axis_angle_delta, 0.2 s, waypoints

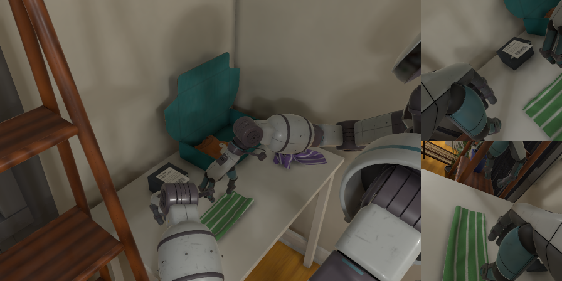R 611 70 96, 0 -1 -100, 39 92 0, 51, tips 21 23 153, 30 94 155, 6 94 155. L 621 308 136, 2 -1 -100, -98 19 -3, 29, tips 21 -33 153, 30 -83 154, 6 -83 154. Base. Camera 7 776 999, 55 -60 -58, -74 -67 -1

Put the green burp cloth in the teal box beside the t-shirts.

right position: -0.9 1.4 -0.8; rotation: 0.13 0.03 0.99 8.6; gripper: 5.4; thumb: 0.0 -0.1 0.0; index: 0.0 0.1 0.0; middle: 0.0 0.1 0.0
left position: -0.9 0.1 0.4; rotation: -0.26 -0.94 0.23 0.1; gripper: 2.9; thumb: 0.0 0.0 0.0; index: 0.0 0.1 0.0; middle: 0.0 0.1 0.0
base: 0.0 0.0 0.0
